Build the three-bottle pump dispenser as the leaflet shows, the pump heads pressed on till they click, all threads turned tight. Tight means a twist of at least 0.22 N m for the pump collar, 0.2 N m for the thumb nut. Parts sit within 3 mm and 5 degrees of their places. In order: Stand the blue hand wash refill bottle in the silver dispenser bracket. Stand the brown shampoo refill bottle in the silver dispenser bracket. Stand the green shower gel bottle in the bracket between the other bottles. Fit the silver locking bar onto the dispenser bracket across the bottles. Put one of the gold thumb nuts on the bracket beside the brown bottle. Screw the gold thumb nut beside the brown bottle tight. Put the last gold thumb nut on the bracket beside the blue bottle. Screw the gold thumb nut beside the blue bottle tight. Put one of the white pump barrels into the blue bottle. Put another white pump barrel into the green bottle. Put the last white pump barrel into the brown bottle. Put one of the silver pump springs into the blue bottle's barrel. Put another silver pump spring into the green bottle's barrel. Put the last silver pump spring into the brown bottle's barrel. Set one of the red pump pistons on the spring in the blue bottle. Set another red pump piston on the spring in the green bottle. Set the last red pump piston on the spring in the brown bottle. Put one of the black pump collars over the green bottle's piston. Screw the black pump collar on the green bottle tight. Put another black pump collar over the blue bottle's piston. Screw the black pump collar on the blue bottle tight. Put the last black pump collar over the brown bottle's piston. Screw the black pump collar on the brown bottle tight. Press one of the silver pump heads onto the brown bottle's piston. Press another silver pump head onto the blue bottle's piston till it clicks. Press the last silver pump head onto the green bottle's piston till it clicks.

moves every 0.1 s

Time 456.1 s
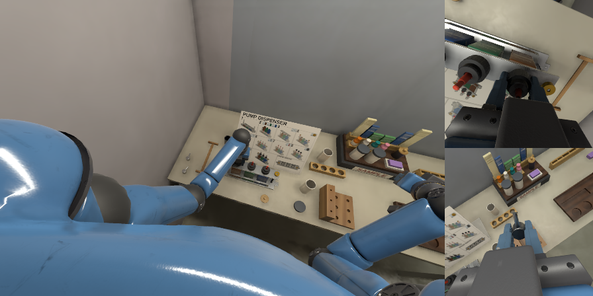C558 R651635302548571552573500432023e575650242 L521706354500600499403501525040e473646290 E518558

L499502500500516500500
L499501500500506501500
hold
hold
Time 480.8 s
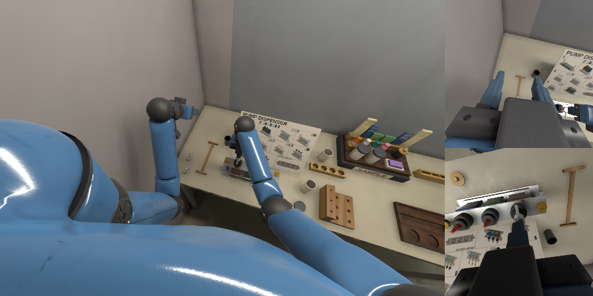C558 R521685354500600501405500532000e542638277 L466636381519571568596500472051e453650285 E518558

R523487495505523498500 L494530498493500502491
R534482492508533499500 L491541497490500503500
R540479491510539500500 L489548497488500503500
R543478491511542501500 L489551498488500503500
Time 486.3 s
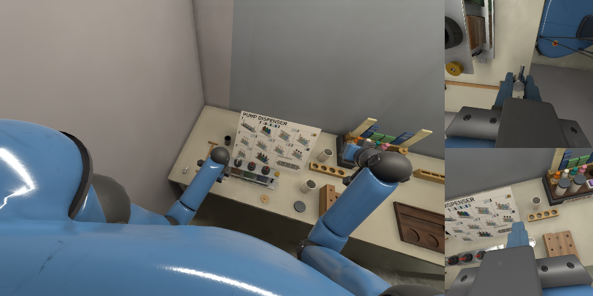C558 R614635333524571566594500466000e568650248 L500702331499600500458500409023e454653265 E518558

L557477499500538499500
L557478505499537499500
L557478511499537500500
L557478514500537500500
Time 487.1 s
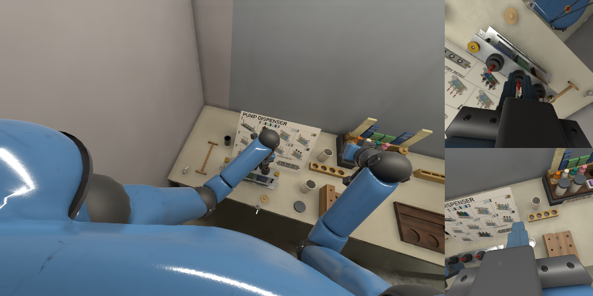C558 R614635333524571566594500466000e568650248 L542686338499600500401499483014e482644287 E518558

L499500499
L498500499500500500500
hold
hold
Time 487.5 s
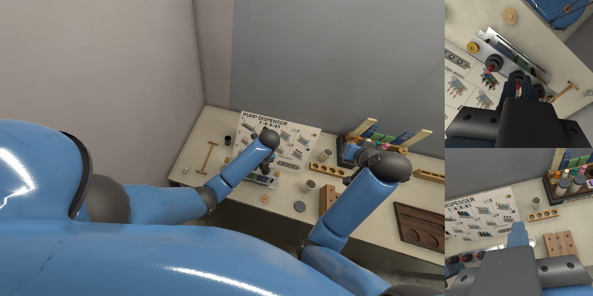C558 R614634333524571566594500466000e569650248 L542686338500600500401500483014e483644288 E518558

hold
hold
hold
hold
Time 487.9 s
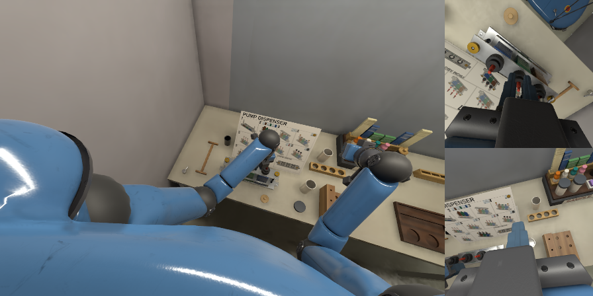C558 R614635333524571566594500466000e568650248 L542686338500600500401500483014e483644287 E518558

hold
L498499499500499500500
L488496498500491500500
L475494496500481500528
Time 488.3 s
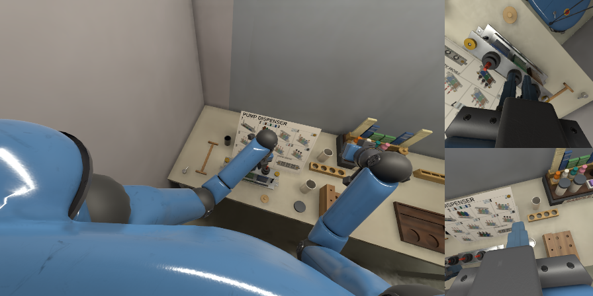C558 R614635333524571566594500466000e568650248 L538685337500600500404500474014e481645287 E518558

L460502493500472500500
L449512491500466500500
L445518491500464500500
L445521492500464500500
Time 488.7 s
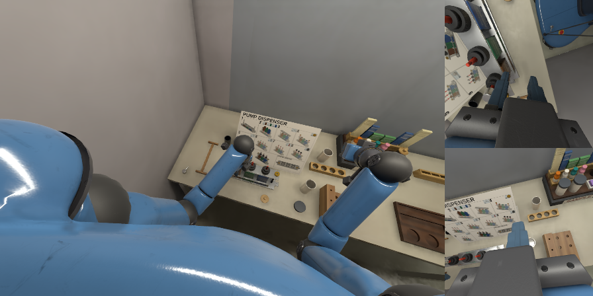C558 R614635333524571566594500466000e569650248 L517691334500600500429500430042e467651278 E518558

L446523494500464500500
L447523498500463500500
L448523502500463501500
L448523506500464501500
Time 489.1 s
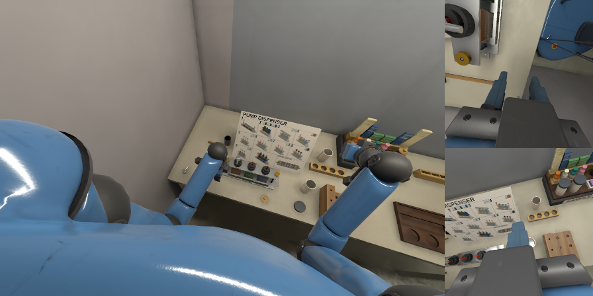C558 R614635333524571566594500466000e568650248 L493701334500600500478500402042e455653266 E518558

L448523511500464501500
L448523515500463500500
L449523518500463500500
L450523522500464501500
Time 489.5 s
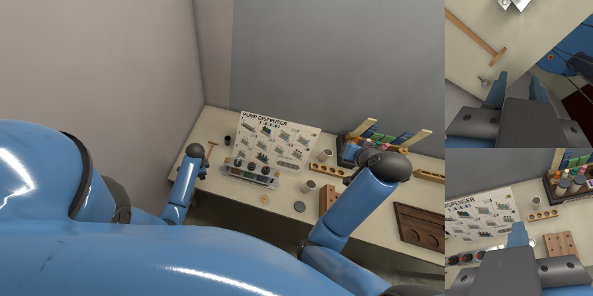C558 R614635333524571566594500466000e568650248 L470711340501600499534499406042e453653262 E518558

L452523525500464501500
L453522526500464501500
L457519525501467501500
L462517522501471501500
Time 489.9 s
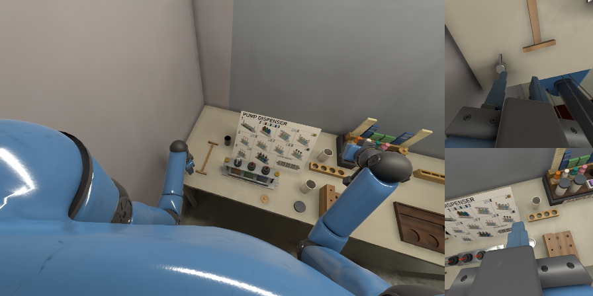C558 R614635333524571566594500466000e568650248 L451721351501600500577499436042e452653270 E518558

L471513517500479501500
L481508511500486501500
L491503506501493500500
hold
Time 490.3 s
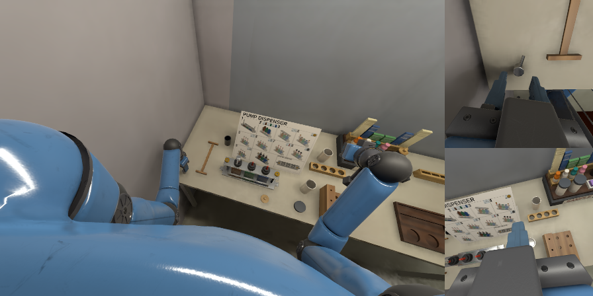C558 R614635333524571566594500466000e568650248 L444724355501600500587499451042e451652276 E518558

hold
hold
hold
hold
L501500501
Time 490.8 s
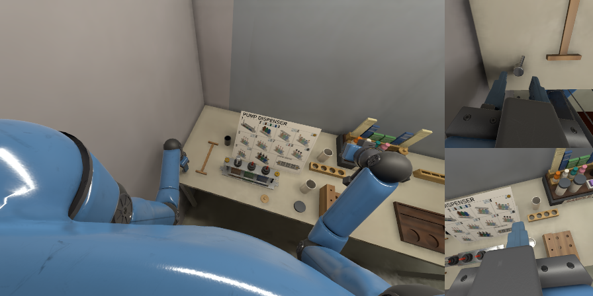C558 R614635333524571566594500466000e568650248 L444724355501600501587500451042e451652276 E518558

hold
hold
hold
L499503499499503501500
L498507499499506501500
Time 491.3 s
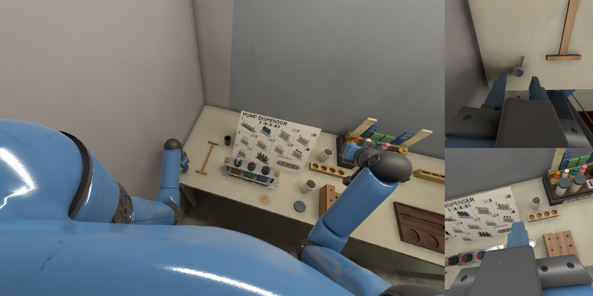C558 R614635333524571566594500466000e568650248 L444725355500600500586500449042e451652277 E518558

L498508499500506500500
L499508498500505500500
L499508498500504500500
L499508499500503500500
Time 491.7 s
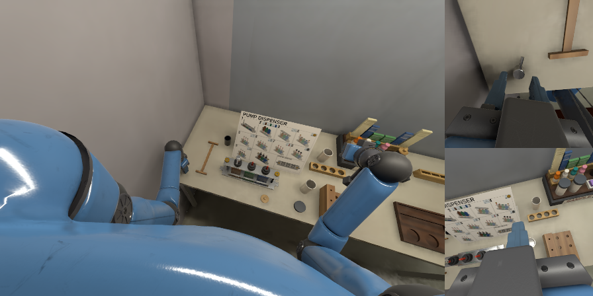C558 R614635333524571566594500466000e568650248 L443728354500600500582500442042e451652277 E518558

L500508500
L500508500
L500511500
L500513500
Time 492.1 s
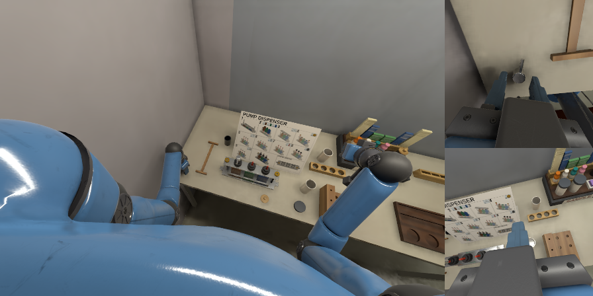C558 R614635333524571566594500466000e568650248 L443733354500600499581500441042e451652278 E518558

L500512500
L500509500500500500472
L500506500
hold
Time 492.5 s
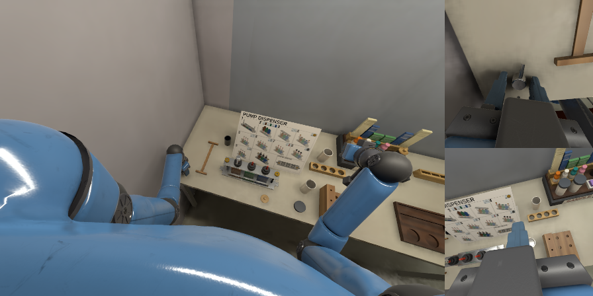C558 R614635333524571566594500466000e568650248 L443737354500600499581500441042e451651280 E518558

hold
hold
hold
hold
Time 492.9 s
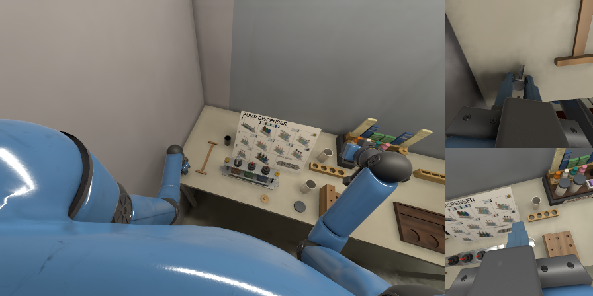C558 R614635333524571566594500466000e568650248 L443737354500600499581500441023e451651280 E518558

hold
hold
L505488495500506500500
L513475489500513500500
L526472479500522500500
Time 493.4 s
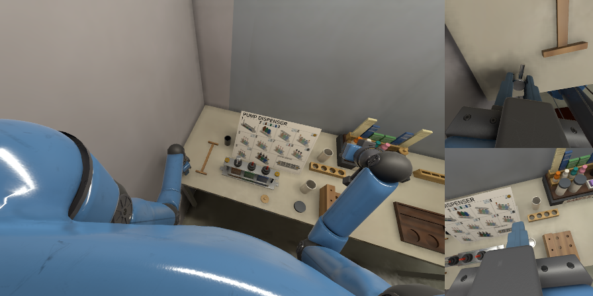C558 R614635333524571566594500466000e568650248 L447730351500600500572500431023e452652275 E518558

L537473469500529500500
L543475464500533500500
L544477464500534500500
L544479464499534499500
